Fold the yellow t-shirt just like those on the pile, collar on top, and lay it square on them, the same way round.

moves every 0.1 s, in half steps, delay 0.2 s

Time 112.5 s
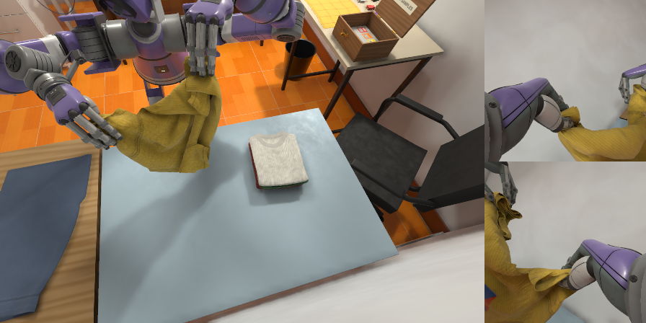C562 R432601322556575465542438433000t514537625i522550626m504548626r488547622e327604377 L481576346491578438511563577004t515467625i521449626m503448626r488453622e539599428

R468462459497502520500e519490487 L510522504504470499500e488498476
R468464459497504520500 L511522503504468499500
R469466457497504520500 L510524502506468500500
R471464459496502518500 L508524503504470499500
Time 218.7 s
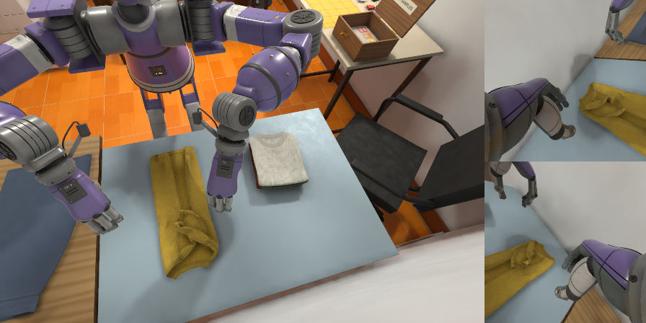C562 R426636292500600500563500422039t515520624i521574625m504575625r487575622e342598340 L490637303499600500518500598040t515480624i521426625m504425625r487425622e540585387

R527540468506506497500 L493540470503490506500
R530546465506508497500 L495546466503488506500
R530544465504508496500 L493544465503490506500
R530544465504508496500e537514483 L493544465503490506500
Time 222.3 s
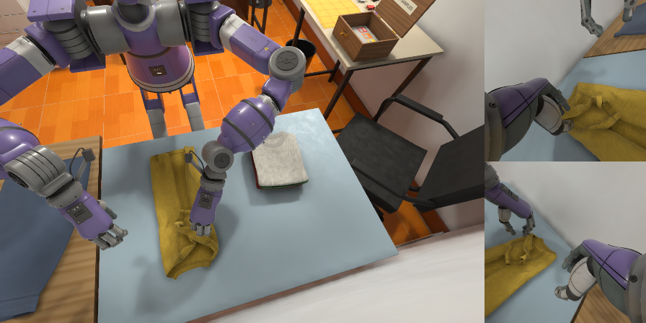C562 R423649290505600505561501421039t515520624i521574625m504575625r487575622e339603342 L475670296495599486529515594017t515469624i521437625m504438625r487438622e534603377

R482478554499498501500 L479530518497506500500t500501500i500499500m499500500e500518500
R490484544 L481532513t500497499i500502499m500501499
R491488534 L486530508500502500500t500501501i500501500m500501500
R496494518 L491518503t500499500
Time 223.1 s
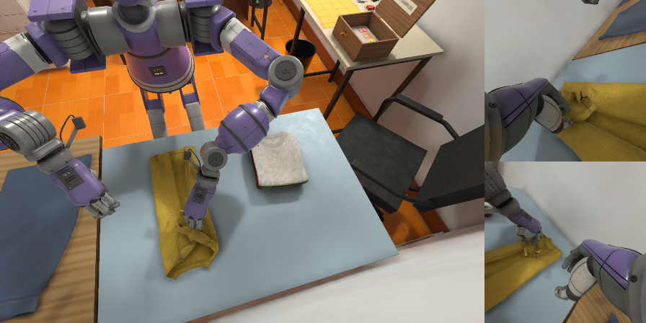C562 R418644303504600503563500422039t515520624i521574625m504575625r487575622e331602349 L469678300494598484535517592009t515464624i521439625m504440625r487438622e534609377

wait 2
L497500494
L494502489
L490502482
L489502480
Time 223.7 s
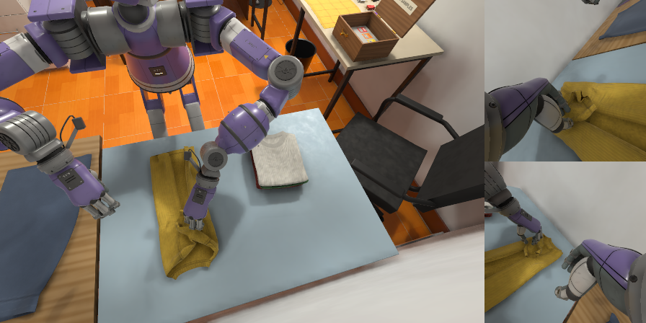C562 R418644303504600503563500422039t515520624i521574625m504575625r487575622e331602349 L469678299494598483535518592013t515467625i521439625m504439625r487438622e533609376

L489500477
L489502477
L489502477
L489502477
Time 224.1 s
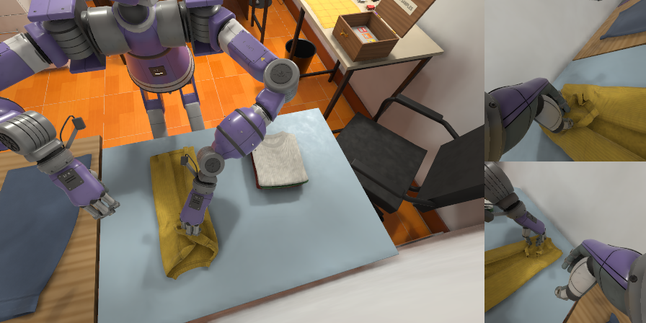C562 R418644303504600503563500422039t515520624i521574625m504575625r487575622e331602349 L467678294494598484535517592013t515467625i521439625m504439625r487438622e529609373

L489502477
L489502477
L490502479
L490502479
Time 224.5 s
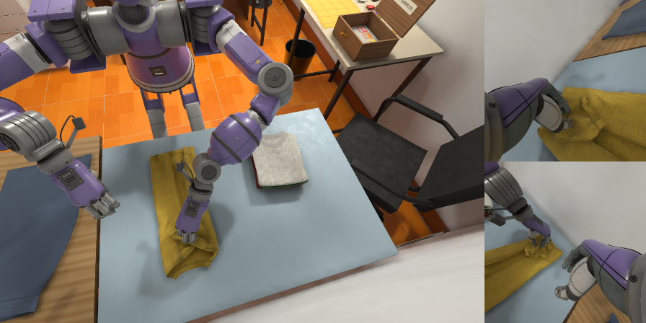C562 R418644303504600503563500422039t515520624i521574625m504575625r487575622e331602349 L464679289494598484535517592013t515467625i521439625m504439625r487438622e525609369

L492504477
L489504477e476496484
L489502477
L490500479
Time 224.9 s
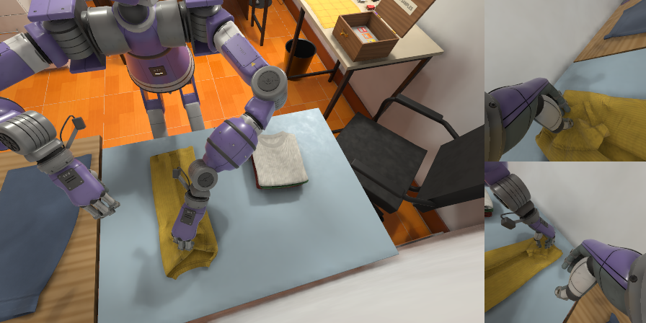C562 R418644303504600503563500422039t515520624i521574625m504575625r487575622e331602349 L462680285494598484535517592013t515467625i521439625m504439625r487438622e521609366

L493504484
R500498500 L494502489
hold
hold
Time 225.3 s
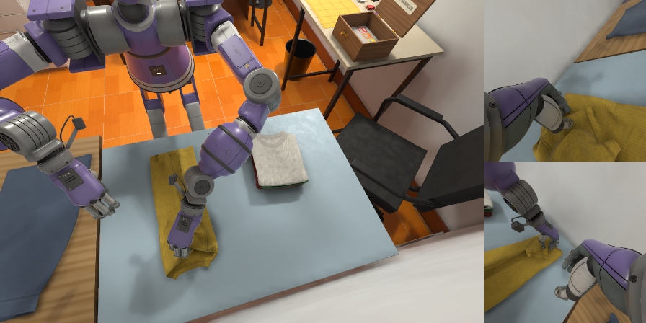C562 R418644303504600503563500422039t515520624i521574625m504575625r487575622e331601349 L460680281494598484535517592013t515467625i521439625m504439625r487438622e517609364

hold
L501484501501498501500t500501500i500499500m500499500r500499500
L501466504503496500500t500503500i500497500m500497500r500497500
L504448510504494499500t500504500i500496500m500496500r500496500
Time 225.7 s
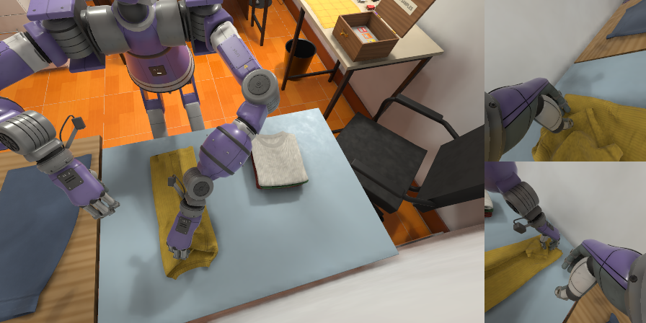C562 R418643303504600503563500422039t515520624i521574625m504575625r487575622e331601349 L460680280494598484535517592013t515467625i521439625m504439625r487438622e517609364

L505442517506494497500t500502500i500498500m500498500r500498500e513454504
L510440521507494499500t500503499i500497500m500497500r500497500e517452509
Re500496500 L511446526508494500500t500502500e520458514
L514450531507496501500t500503500i500497500m500497500r500497500e525464520
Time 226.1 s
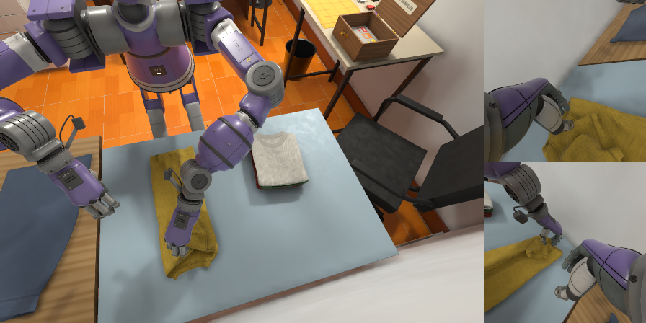C562 R418644303504600503563500422039t515520624i521574625m504575625r487575622e331602349 L461669283496599487531514594020t515471625i521436625m504436625r487435622e520600365

L517450537506496500500t500503500i500497500m500497500r500497500e525460523
L521456544506494500500t500503500m500497500
L522454548506494500500i500498500r500498500
L525462557507496501500t500503500i500498500m500498500r500498500
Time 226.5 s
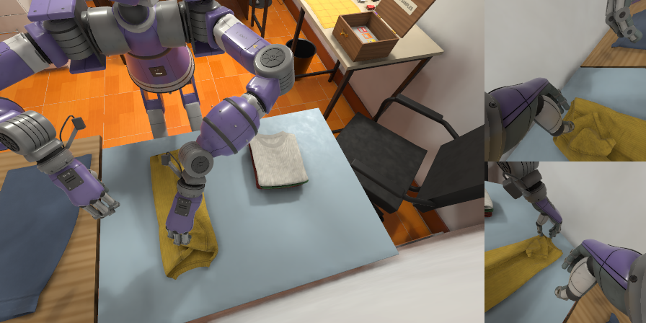C562 R418643303504600503563500422039t515520624i521574625m504575625r487575622e331600349 L464657290496599491527510596027t515474624i521432625m504432625r487431622e526592370

L526460558507496501500t500503500i500497500m500497500r500497500
L530466565507494501500t500503500
L533470571508494500500t500503500i500497500m500497500r500497500e542478554
L535476575507496499500e542480560
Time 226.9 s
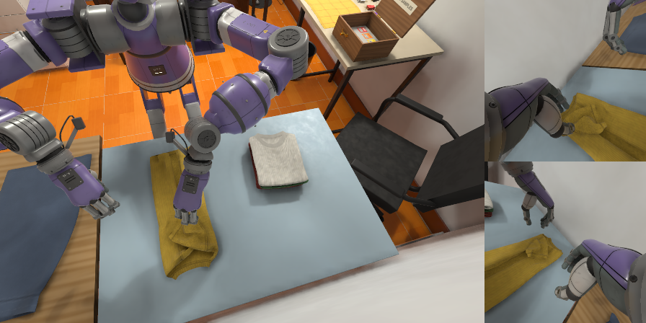C562 R418643303504600503563500422039t515520624i521574625m504575625r487575622e331601349 L470649303495600495523506597033t515477624i521429625m504429625r487428622e535587380

L536482577506496500500t500502500i500497500m500498500r500498500e539486563
L530488565506496500500
L524492550506496500500
L511500526
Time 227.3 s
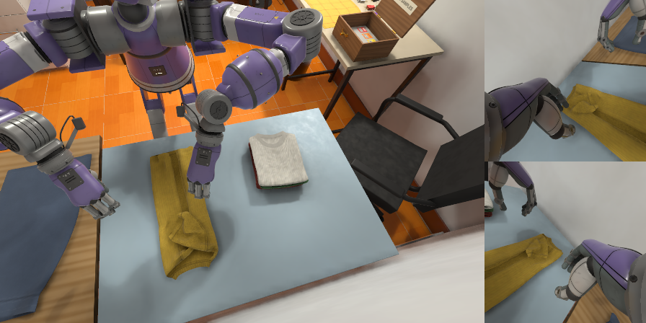C562 R418643303504600503563500423039t515520624i521574625m504575625r487575622e331601349 L478644319495600498520502598038t515480624i521426625m504426625r487426622e543584393

L503500509
hold
hold
B498500500
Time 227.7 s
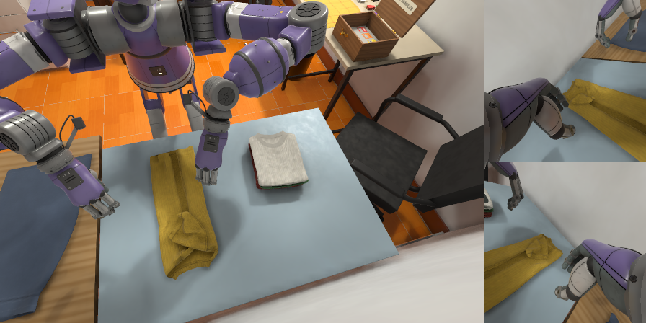C562 R418643303504600503563500422039t515520624i521574625m504575625r487575622e331601349 L480644324495600501518500598039t515480624i521425625m504426625r487426622e545584396

B490500500
B475500500
B461500500
B455500500
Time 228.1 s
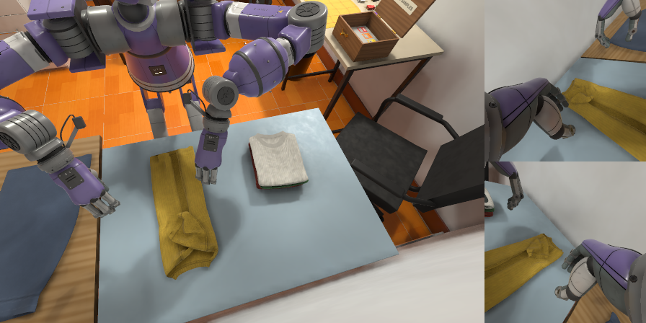C562 R417644307504600504563500423039t515520624i521574625m504575625r487575622e329601353 L479644328495600501518500598039t515480624i521425625m504426625r487425622e544584400

B458500500
R500502497 B470500500
hold
hold
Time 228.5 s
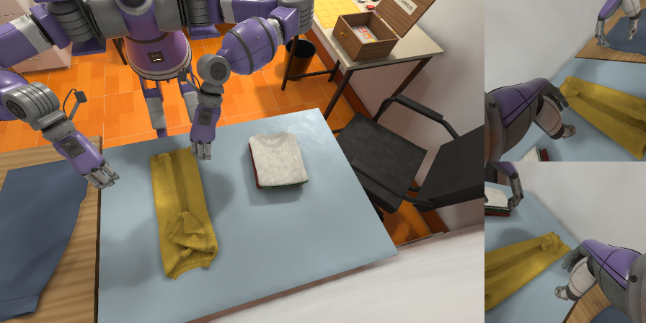C562 R412643325504600503563499422039t515520624i521574625m504575625r487575622e325601370 L474643347495600500518501598039t515480624i521425625m504426625r487425622e539584417

hold
hold
hold
hold
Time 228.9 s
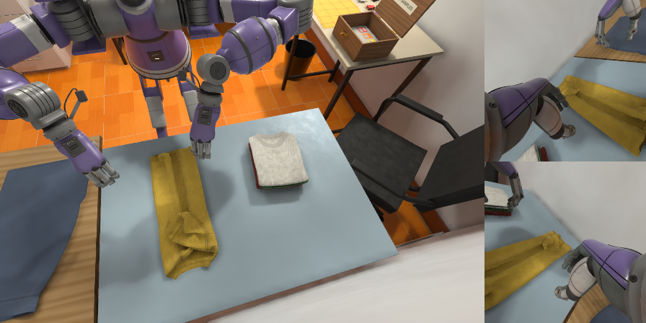C562 R413644324504600503563500422039t515520624i521574625m504575625r487575622e325601370 L474644345495600501518500598039t515480624i521425625m504426625r487425622e539584417

hold
hold
hold
R500500503 L499500501
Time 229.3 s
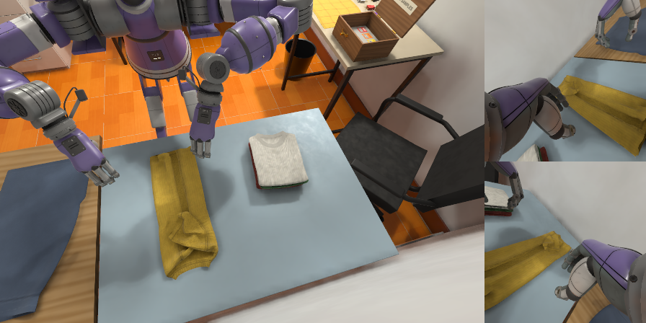C562 R413644324504600503563500422039t515520624i521574625m504575625r487575622e325601370 L474644345495600501518500598039t515480624i521425625m504426625r487425622e539584417

R504504513500498500500 L493504507
R510510524499496499500 L486510517497502500500
R515516541496494499500 L477516528497504500500
R519520551496494499500t500499500 L471520534497504500500t500501500m500499500r500499500
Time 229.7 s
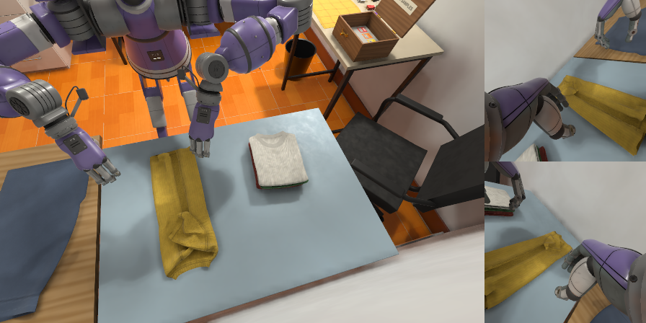C562 R414645327504600503564499423039t515520624i521574625m504575625r487575622e325602370 L473645347495600500519501598039t515480624i521425625m504426625r487425622e539585417

R519524554497494497500 L470524535496504499500
R519526551497492497500 L471526534494506500500
R518528547497492497500 L473526532496506501500
R517530545496492499500 L474528531497504500500
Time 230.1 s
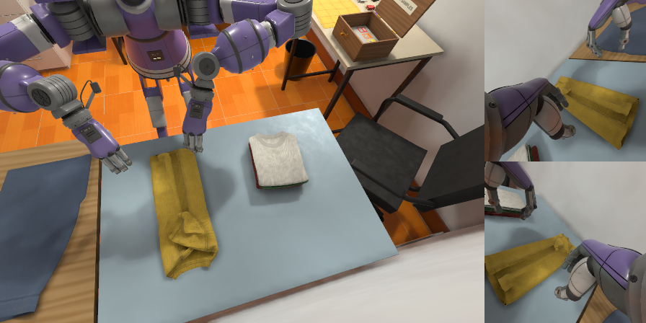C562 R418649338506600500568496427040t515519624i521574625m504575625r487575622e324604371 L466649354495600497523504597041t514481624i521425625m504425625r487425622e540588416

R515532544497492500500e499510499 L476532527496504499500e494514486
R514532540499492499500i500501500 L477532525496506499500
R514532534497494497500 L479532524497506500500
R512534533496494499500 L481534521496504501500
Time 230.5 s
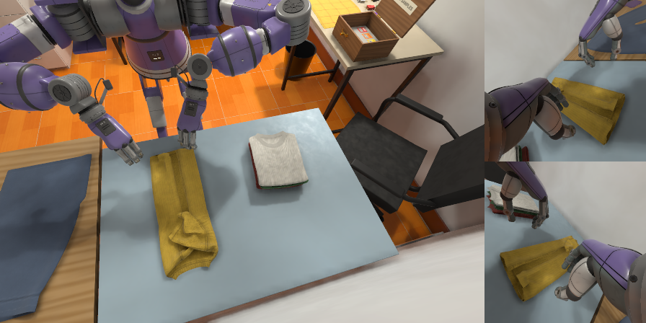C562 R421656347507600498572493431040t515519624i521574625m504575625r487575622e324607371 L461656361496600494526507596041t514481624i521425625m504425625r487425622e539592413

R512536530496492499500 L483536520496504501500
R510538527497492497500 L486538517496506499500
R507538521497492497500 L489538514496506499500
R505538520496492499500m500501500r500501500 L490538513497504500500
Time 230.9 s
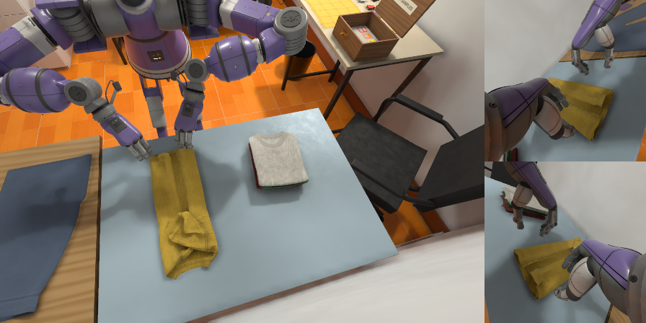C562 R424664354509600496576490435040t515519624i521575625m504575625r487575622e325612371 L458664365495600491530510595041t514481624i521425625m504425625r487425622e538598411

R505538517496492499500 L491538511497504500500e499528496
R503540511496492499500 L494540508494506500500e499526499
R503540506496494499500 L497540506
R501542504497494497500 L499542504497504500500
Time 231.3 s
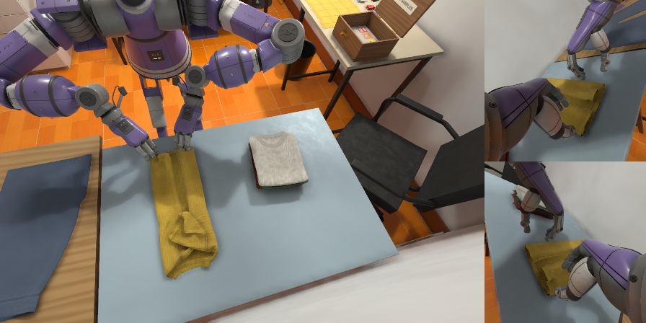C562 R425672357510599493579487440041t515519624i521575625m504575625r487576622e325617372 L456672367495599488533513593041t514481624i521425625m504425625r487425622e538605410

R500544503 L499544501
R500544500 L500544500
R500538500 L500538500
R500528500 L500528500
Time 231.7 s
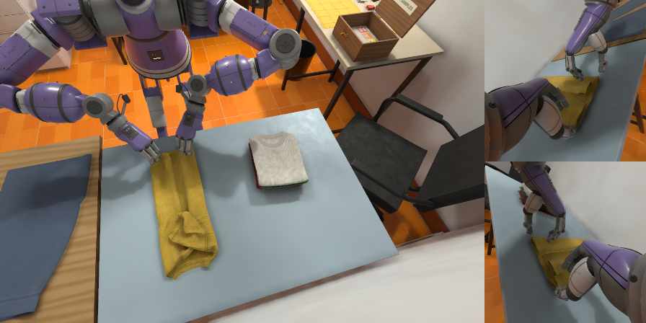C562 R425681357512599492581486443041t515519624i521575625m504576625r487576622e325622374 L455681367495599487535514593041t514481624i521425625m504425625r487425622e537612410

R500514500 L500516500
R500504500
Rt501499500 Lt501501500
hold
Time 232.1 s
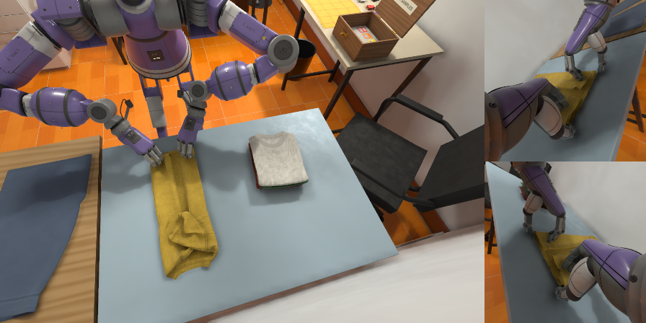C562 R425685358512599492581486443041t514519624i521575625m504576625r487576622e325624374 L455685367495599487535514593041t514481624i521425625m504425625r487425622e537615410

hold
hold
Lt501502501
Rt501498501
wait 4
Rt501500500i500499500m500499500r500498500 Lt501500500m500501500r500502500
Rt501505500i500495500m500495500r500494500 Lt501495500i500504500m500505500r500505500
Lt500495500r500506500
Ri500495500m500495500r500494500 Li500504500m500505500r500506500
Rt500505500i500495500m500495500r500494500 Lt500495500i500504500m500505500r500506500
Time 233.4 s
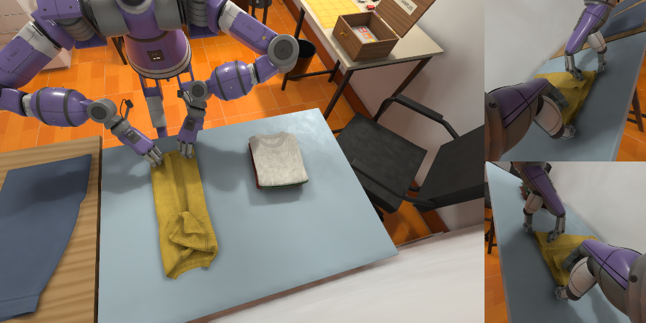C562 R425685358512599492581486443037t515521625i521572625m504573625r487572622e326624374 L455685367495599488535513593037t515480625i521427625m504428625r487428622e537614410

Rt500505500i500495500m500495500r500494500 Lt500495500i500504500m500505500r500506500
Rt500505500i500495500m500495500r500494500 Lt500495500i500504500m500505500r500506500
Rt500505500i500495500m500495500r500494500 Lt500495500i500504500m500505500r500506500
Rt500506500i500495500m500495500r500494500 Lt500494500i500504500m500505500r500506500
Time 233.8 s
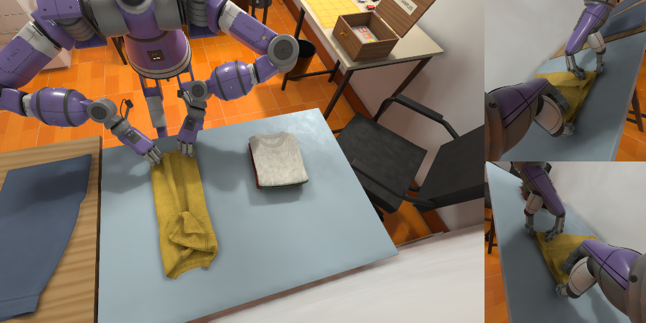C562 R425685358512599492581486443026t515526625i521566625m504567625r487565622e325624374 L455685368495599488535513593027t515475625i521432625m504434625r487435622e537615410

Rt500506500i500495500m500495500r500494500 Lt500494500i500504500m500505500r500506500
Rt500506500i500495500m500494500r500494500 Lt500495500i500504500m500505500r500506500
Rt500506500i500494500m500494500r500494500 Lt500494500i500504501m500506500r500506500
Rt500506500i500494500m500494500r500494499 Lt500494499i500504500m500506499r500506500
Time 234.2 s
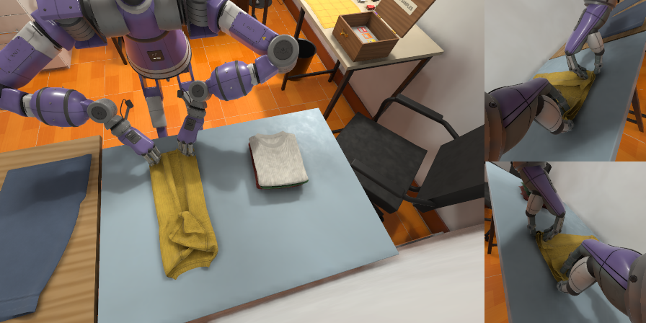C562 R425685358512599492581486442013t515532625i521560626m504561626r487558622e325624374 L455685367495599487535514593016t515469625i521437625m504440626r487443622e537615410

Rt500506500i500494500m500494500r500494499 Lt500494500i500505500m500506500r500506500
Rt500507499i500493499m500494499r500494500 Lt500494500i500506500m500506500r500506499
Rt500508499i500492498m500493499 Li500506500m500506500
Rt500508499m500493499 Lt500493500i500507500m500508499
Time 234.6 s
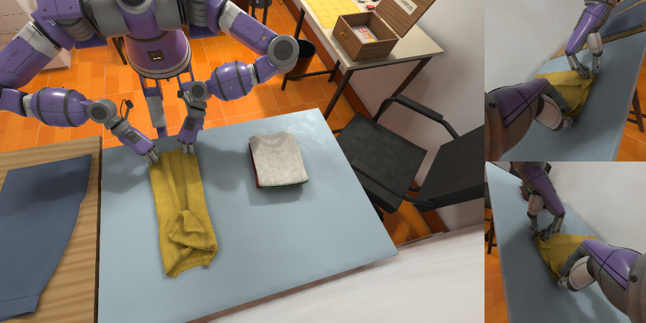C562 R425685357512599492581486442003t515537625i521556627m504554626r487550621e325624374 L455685367495599487535514593005t515463625i521442626m504445626r487450622e537615410

Rt500507498i499495498m500498499 Lt500491499i500508499m501503499
Rt500512496i499492498m501497498 Lt500492499i500509498m501502498
Rt501517494i499490497m501495497 Lt500490497i499507498m501506498
Lt500484495i499509497m500509497
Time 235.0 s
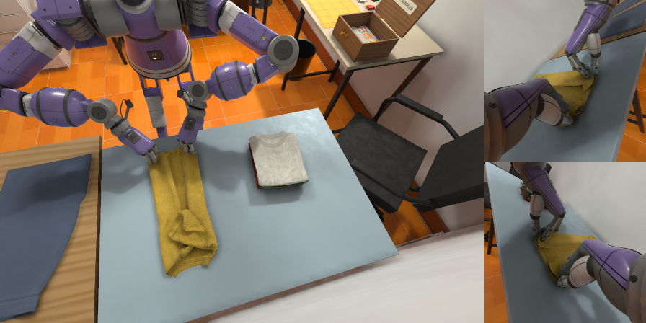C562 R425685357512599492581485442001t515537626i521554626m504552626r487547622e325624374 L455685367495599487535514593000t515462626i522446627m504447627r487453621e537615410

Lt501482494i498511496m500510497
hold
hold
hold
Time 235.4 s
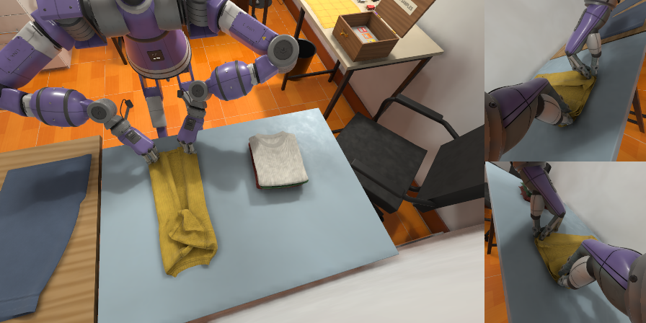C562 R425685357512599492580485442000t515538625i522554627m504552626r487547622e325624374 L455685367495599487535514593000t515462626i521447626m503449627r487453621e537615410

hold
R500494497503500503500 L501494499e500486494
R500482494504500504500 L501482496504500499500e500474492
R504468490504500504500 L503468492508500500500e501464493
R506458486507500504500e509466480 L503458486510500502500e503456494
